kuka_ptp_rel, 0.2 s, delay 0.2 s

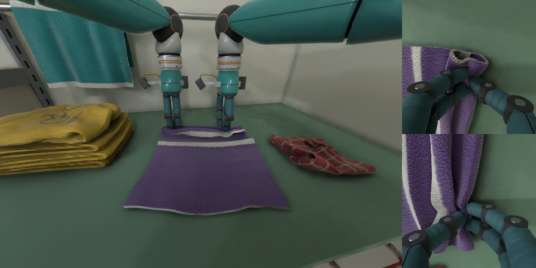R joints 83 23 -60 53 75 -95 41, 560 -70 883, -8 -1 -100, 100 5 -8, 0, tips 0 -12 145, 12 5 147, -12 2 147. L joints 93 26 -84 49 101 -83 -138, 564 74 884, -11 -1 -99, 99 3 -11, 0, tips 0 10 146, 12 -8 147, -12 -6 147. Torso joints 482. Base. Head 0 30. Camera 199 0 1062, 87 0 -50, 0 -100 0

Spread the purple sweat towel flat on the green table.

R: PTP_REL {A1 -1.44, A2 3.53, A3 -0.95, A4 9.54, A5 -3.72, A6 2.69, A7 5.74}
L: PTP_REL {A1 1.64, A2 3.84, A3 -2.73, A4 10.00, A5 -5.02, A6 5.45, A7 7.91}
